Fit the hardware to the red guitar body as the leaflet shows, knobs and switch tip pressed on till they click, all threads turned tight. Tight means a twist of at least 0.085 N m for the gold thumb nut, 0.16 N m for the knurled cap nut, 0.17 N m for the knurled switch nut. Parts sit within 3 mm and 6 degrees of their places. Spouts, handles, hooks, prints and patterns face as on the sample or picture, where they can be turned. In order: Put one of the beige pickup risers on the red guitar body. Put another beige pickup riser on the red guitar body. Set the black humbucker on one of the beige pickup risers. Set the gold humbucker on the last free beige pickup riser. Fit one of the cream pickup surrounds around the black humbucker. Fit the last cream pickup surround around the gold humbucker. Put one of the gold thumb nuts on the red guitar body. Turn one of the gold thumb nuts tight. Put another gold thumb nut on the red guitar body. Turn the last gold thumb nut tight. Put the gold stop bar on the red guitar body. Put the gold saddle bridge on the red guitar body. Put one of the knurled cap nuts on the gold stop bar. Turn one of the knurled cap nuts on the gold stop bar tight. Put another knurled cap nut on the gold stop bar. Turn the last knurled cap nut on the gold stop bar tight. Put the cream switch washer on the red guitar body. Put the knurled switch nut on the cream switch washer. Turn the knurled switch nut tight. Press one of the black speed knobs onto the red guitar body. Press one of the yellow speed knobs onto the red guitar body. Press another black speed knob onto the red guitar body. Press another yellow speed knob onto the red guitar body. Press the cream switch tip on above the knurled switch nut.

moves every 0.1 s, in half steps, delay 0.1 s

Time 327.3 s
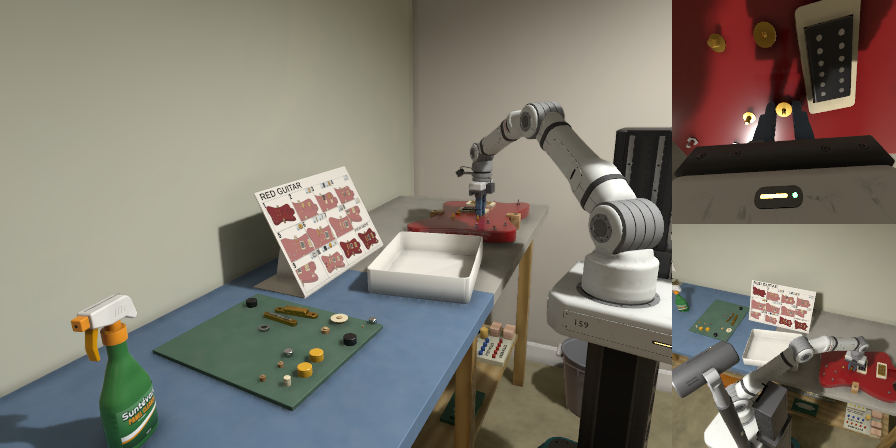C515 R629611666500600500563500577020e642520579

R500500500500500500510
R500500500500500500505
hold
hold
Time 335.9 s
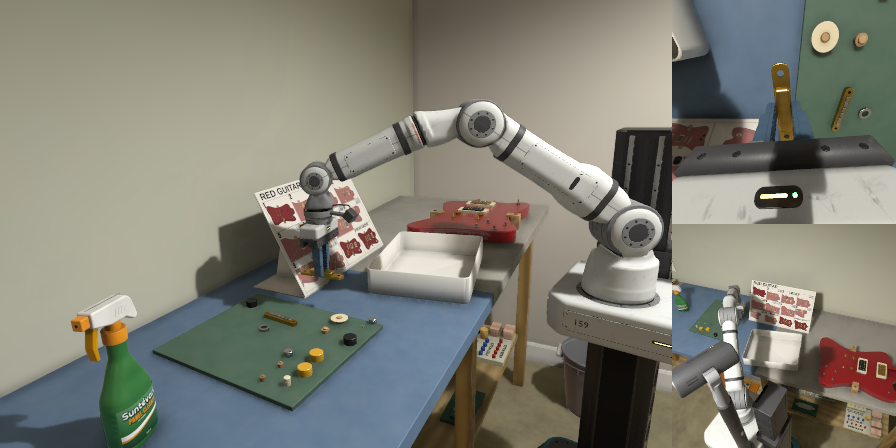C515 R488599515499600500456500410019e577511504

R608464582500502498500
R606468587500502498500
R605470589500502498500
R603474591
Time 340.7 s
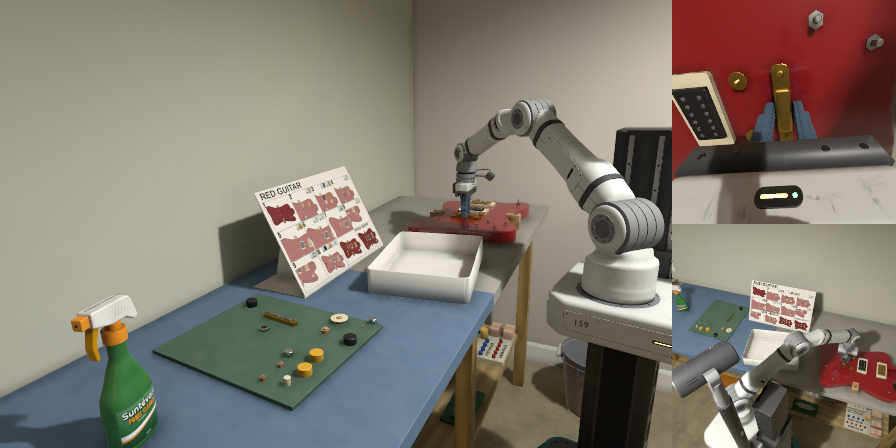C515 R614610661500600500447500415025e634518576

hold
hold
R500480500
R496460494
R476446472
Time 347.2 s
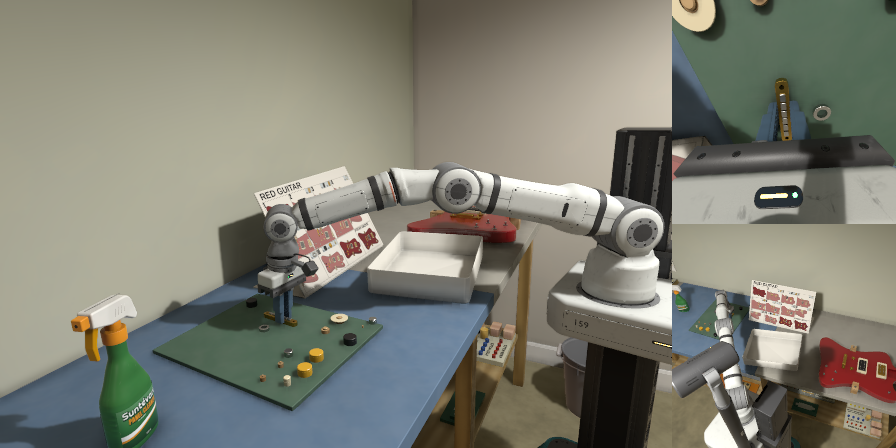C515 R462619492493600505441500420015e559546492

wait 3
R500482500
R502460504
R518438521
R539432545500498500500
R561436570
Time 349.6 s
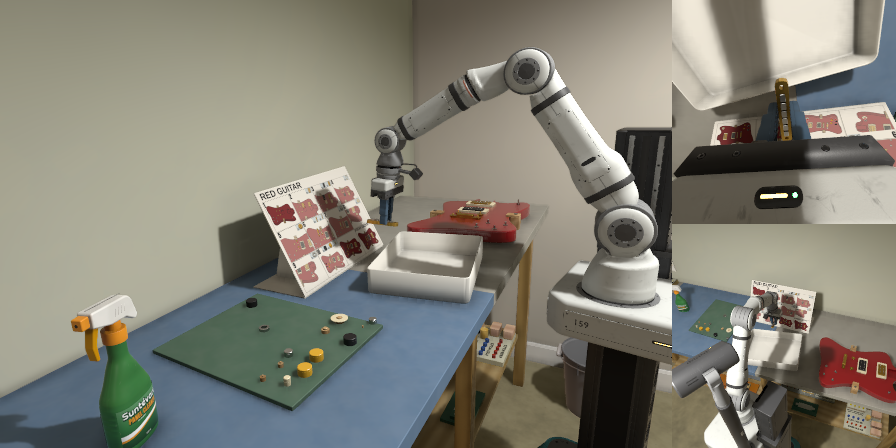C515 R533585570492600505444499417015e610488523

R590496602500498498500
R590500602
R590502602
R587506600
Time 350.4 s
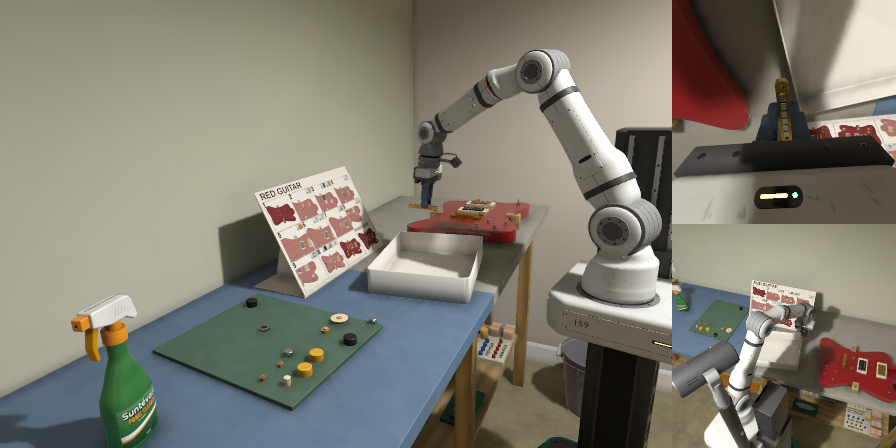C515 R570586611492600505445500416015e623489539

R589514600
R589514600500498500500
R587516600
R587518600
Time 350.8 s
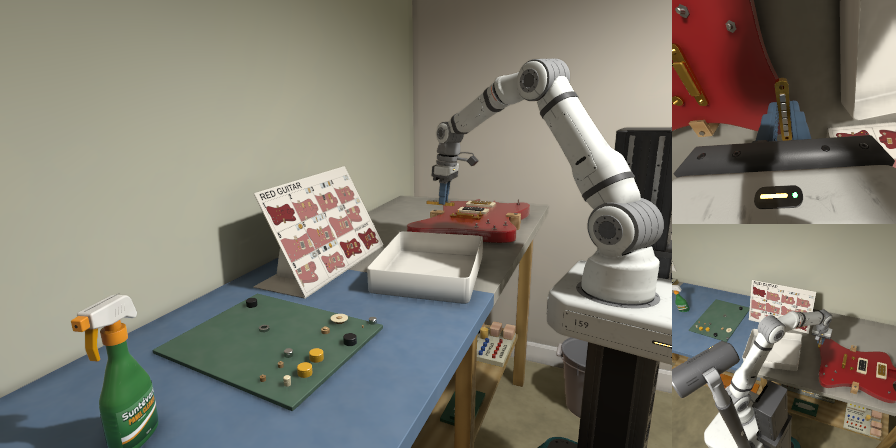C515 R588588632492600504446499416015e629494551

R587518600502500498500
R589520600502498498500
R587522598
R579526591
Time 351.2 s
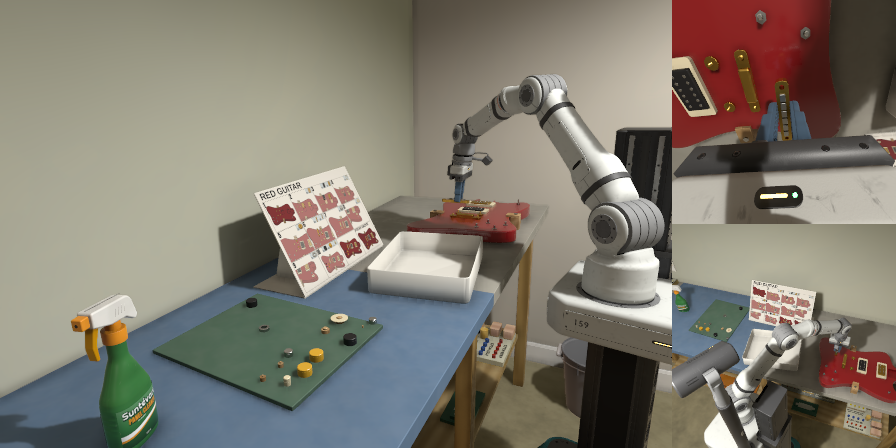C515 R606592652493600504447500415015e635504565

R568526577
R550528557
R533526536
R513516517
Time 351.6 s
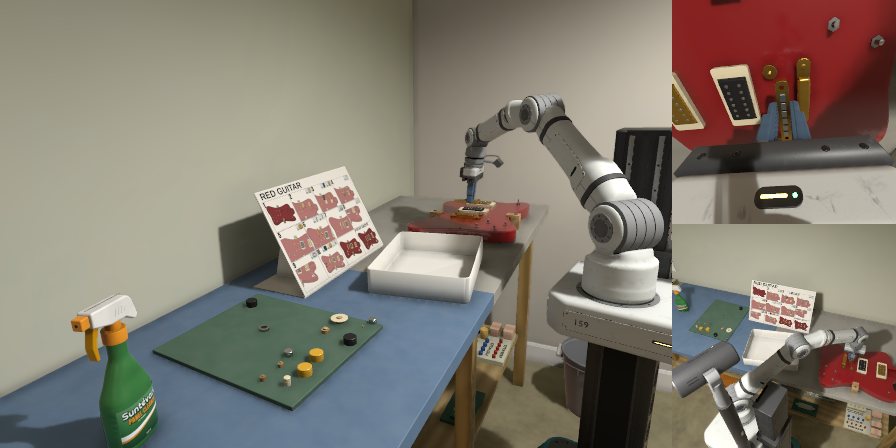C515 R621598668493600504447500415015e640516576

hold
R500500500
hold
hold
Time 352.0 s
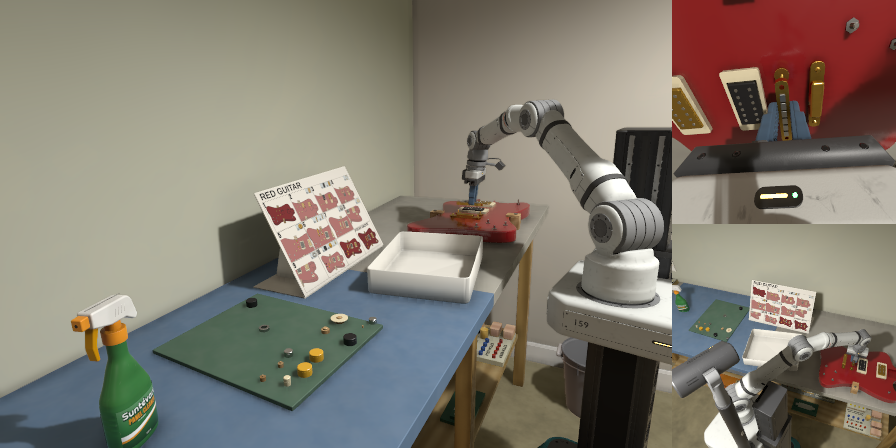C515 R623600670493600505447500415015e641519578

R498510500500498500500
R498522500
R498530500
R500528500
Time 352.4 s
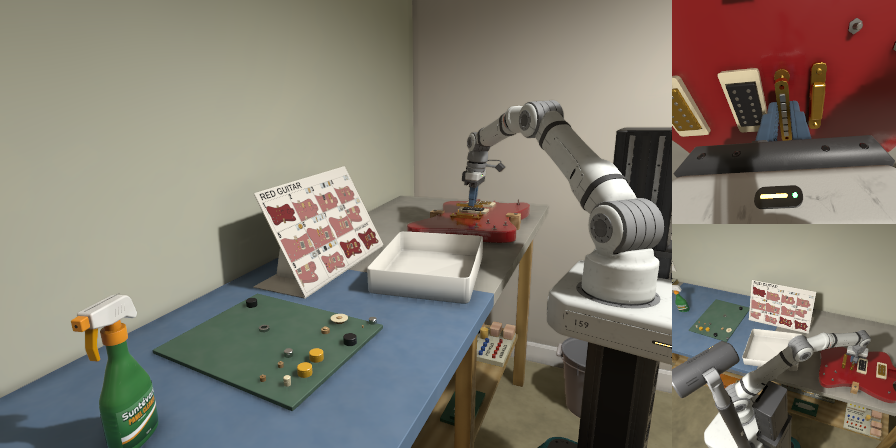C515 R623602670493600504448500415015e641519579

R500516500
hold
hold
R500506498
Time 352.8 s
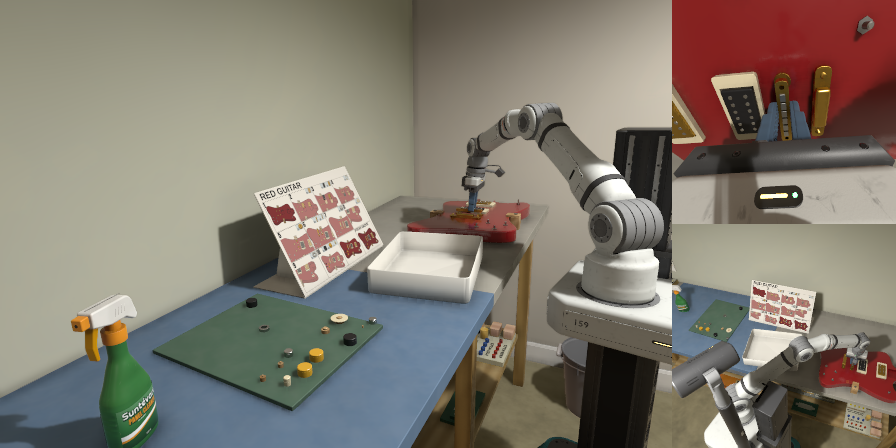C515 R623606670493600504448500415015e641521580

R500512498
hold
R500504500500500500510
R500500500500500500506
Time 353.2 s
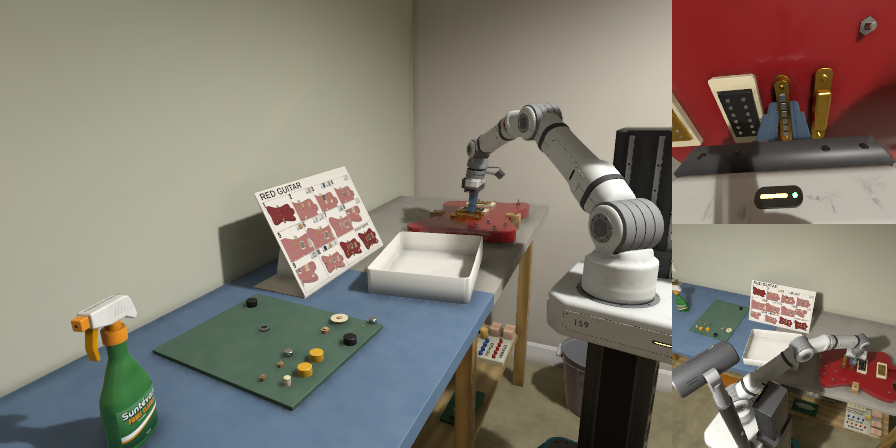C515 R623608670493600504448500415015e641521580

hold
hold
R500500500
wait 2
R498480496
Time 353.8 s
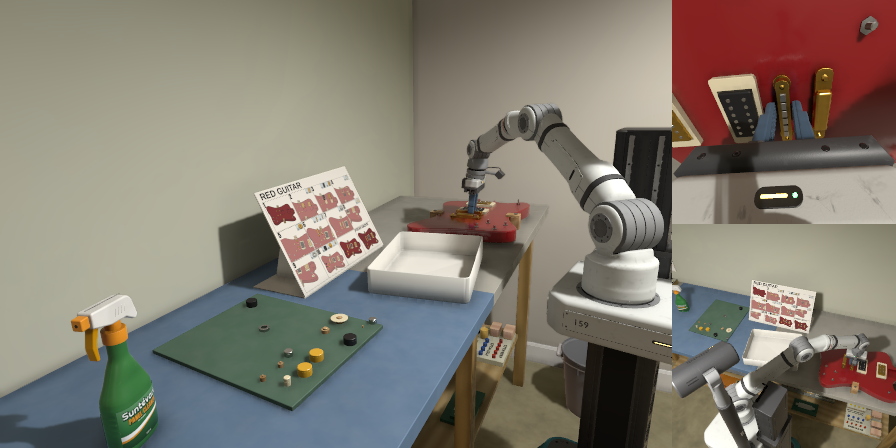C515 R623608670493600504448500415021e641521580

R491462487
R473450462
R453452433
R435458408
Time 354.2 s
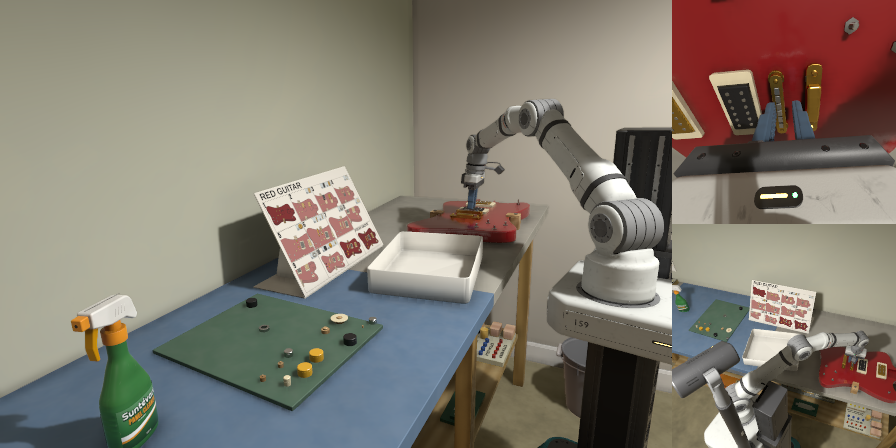C515 R620602667493600505448500415021e640516577

R426464395500500500505
R422470389
R420474387
R422478387
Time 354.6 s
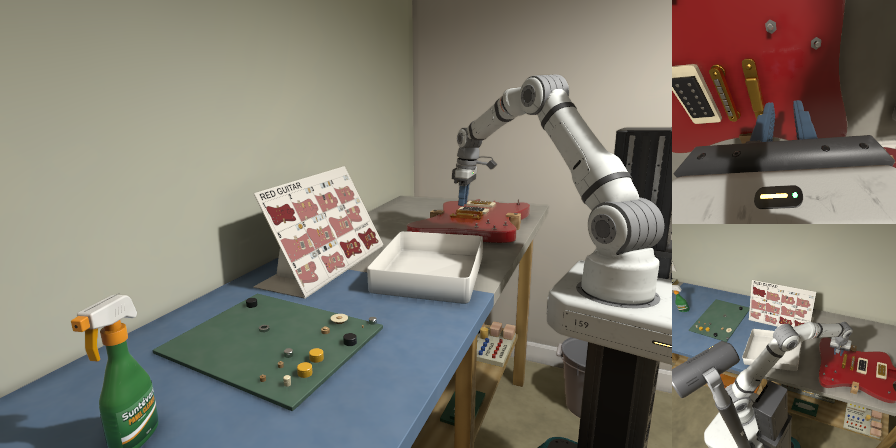C515 R606595647493600505448501415026e635501561

R422480387
R422482387498500498500
R420482387
R420484387
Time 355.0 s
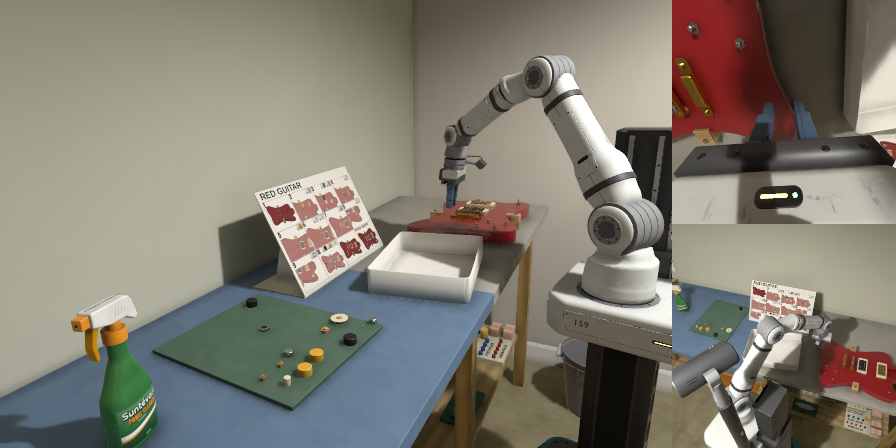C515 R590590624493600505448501415026e630491546

R420486387
R422486387
R422488387
R420488387
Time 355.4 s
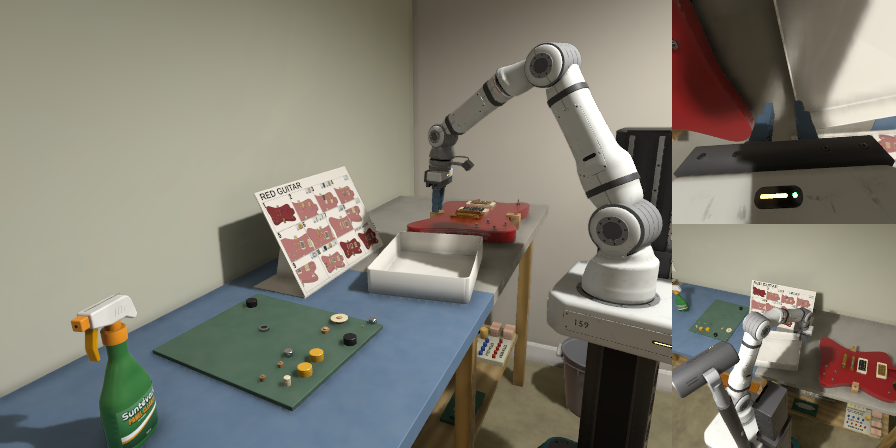C515 R573588602494600505448501415026e626485533

R420490387
R420492387
R420494387
R420498387498500500500
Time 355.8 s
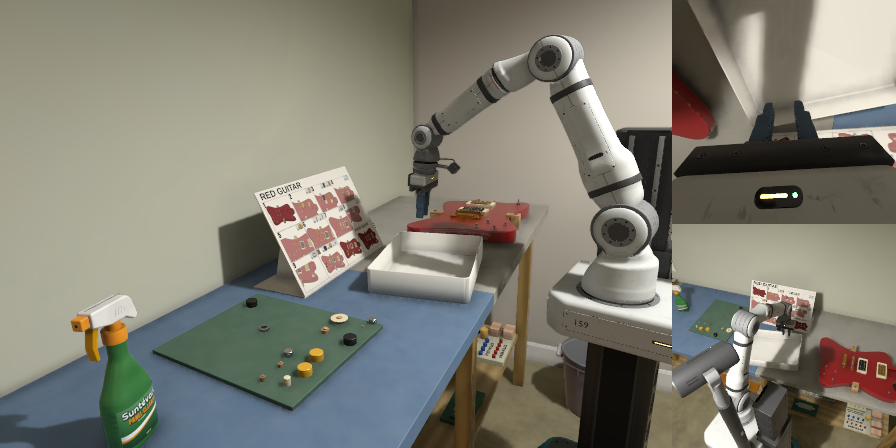C515 R557585579494600505448501415026e623483522

R420502387
R420506387
R420508385498498500500
R420510387
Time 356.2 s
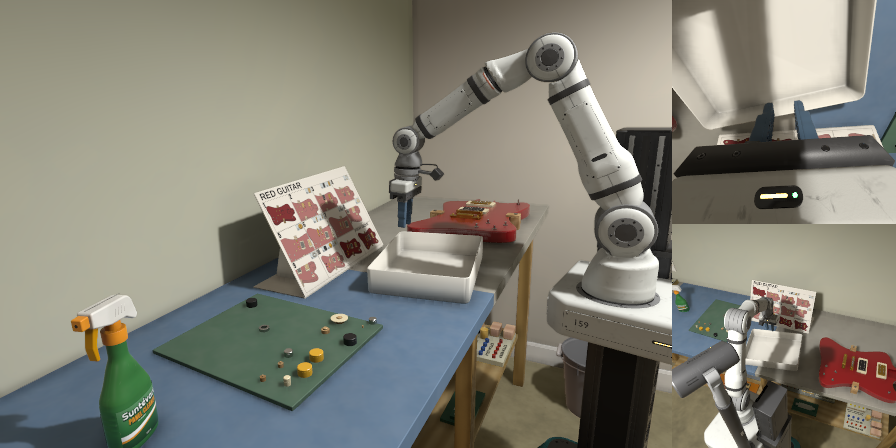C515 R540586556494600505448501415026e617483515

R420514387
R420518387498500500500
R420520387
R420520389
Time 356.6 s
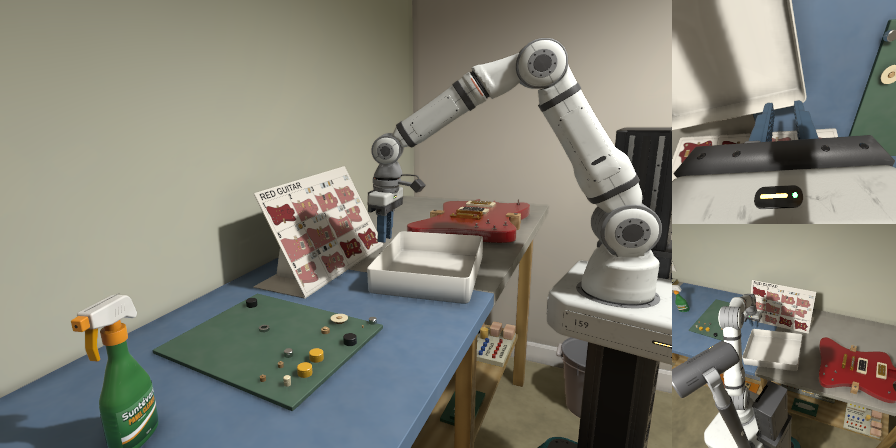C515 R524588533495600504448501414026e607487508

R420520389
R420522389
R420524389
R422526389
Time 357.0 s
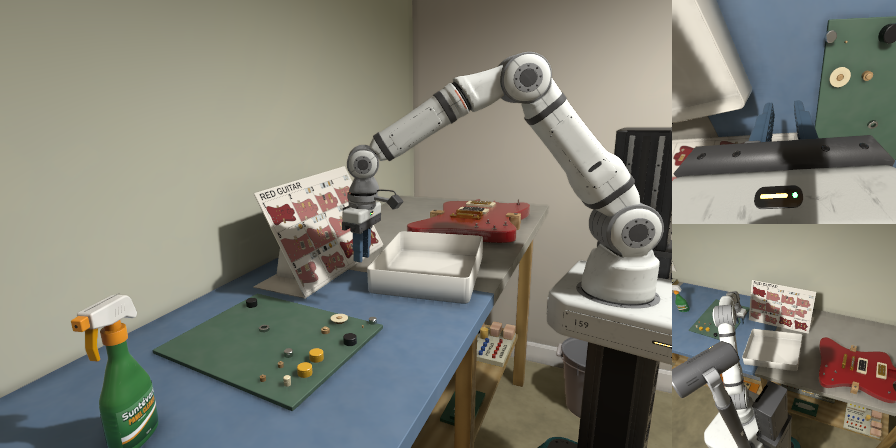C515 R508592510495600504448501414026e595494500

R422526389498500500500
R422528389
R422530389
R422532389
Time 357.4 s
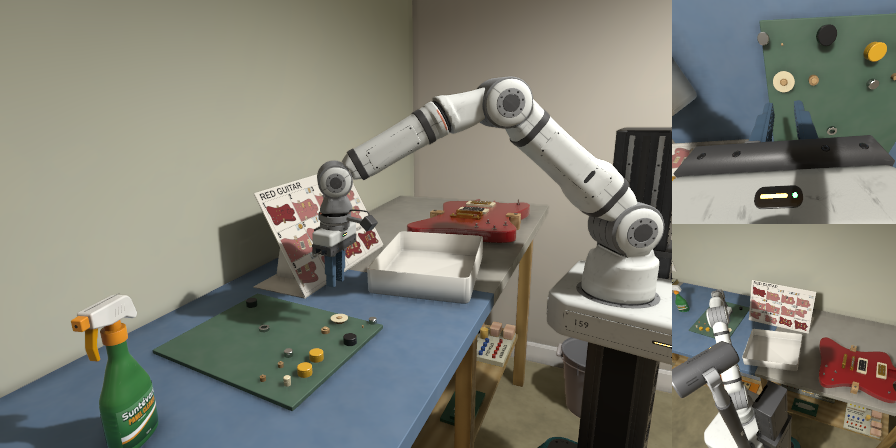C515 R491598487495600503448500415026e581506490

R424532393
R429536403
R438536414
R455534437
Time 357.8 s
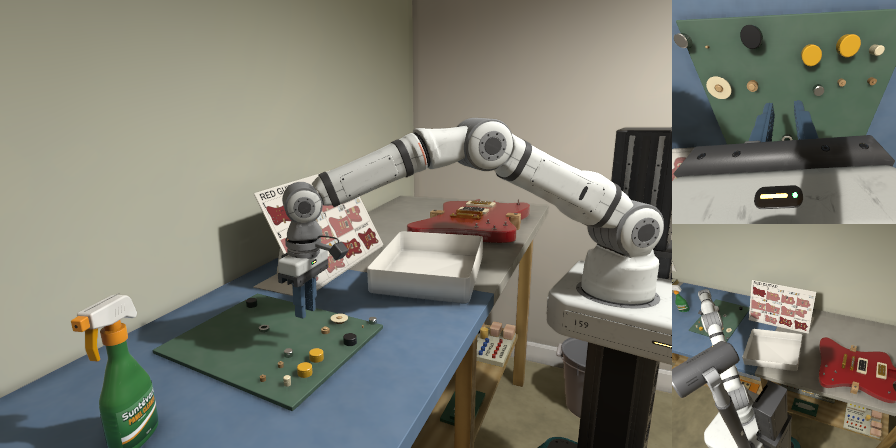C515 R476605466496600503448501415026e568526479

R471530460
R487516481
R496506494
hold
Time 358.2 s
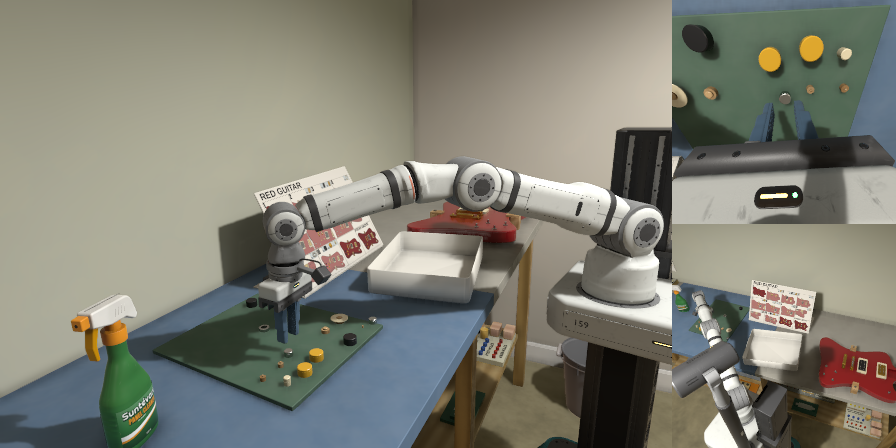C515 R469611456495600503448500414026e562542474

hold
hold
R498516500
R498532500
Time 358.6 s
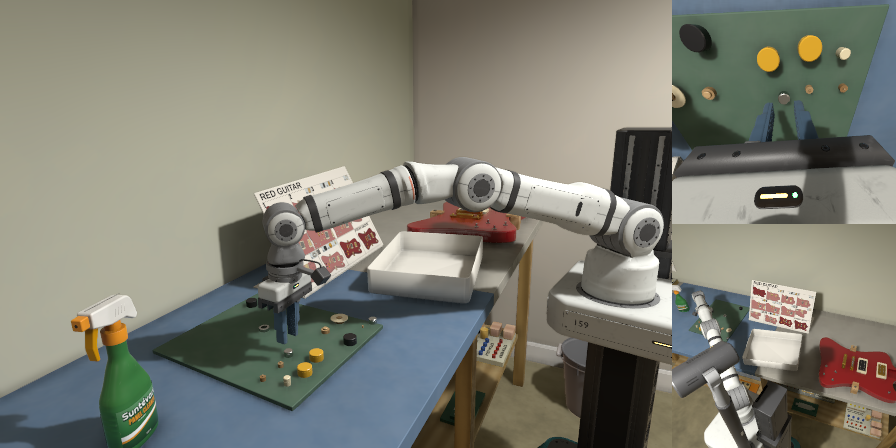C515 R469611456495600503448500414026e562541474

R498540500
R500532500
R502520502
hold
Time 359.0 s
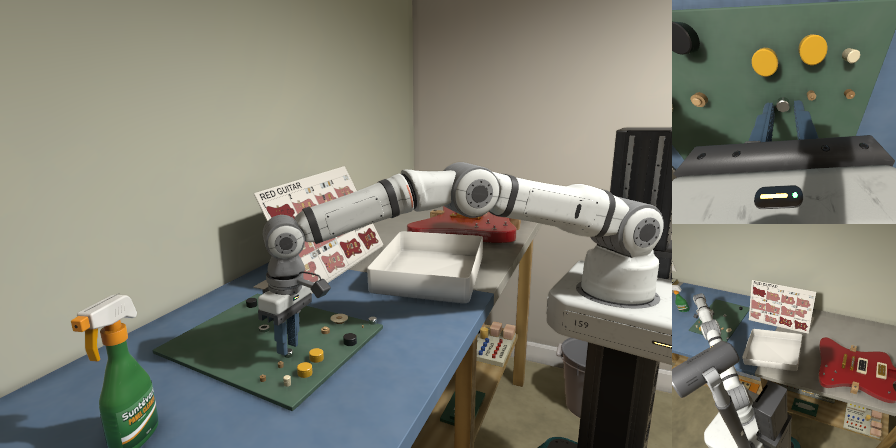C515 R469617456495600503448500414026e562544474

hold
R500498500
R500498500500500498486
hold
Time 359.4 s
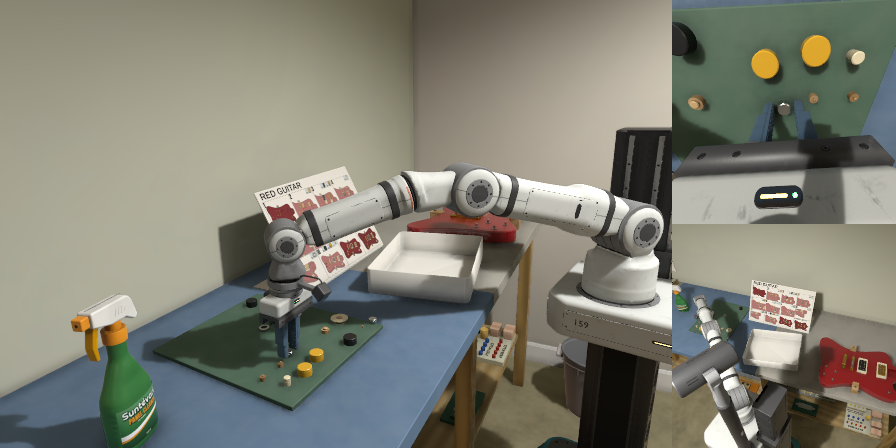C515 R469618456495600503448500414026e562544474

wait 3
R500500500
hold
hold
R500480500
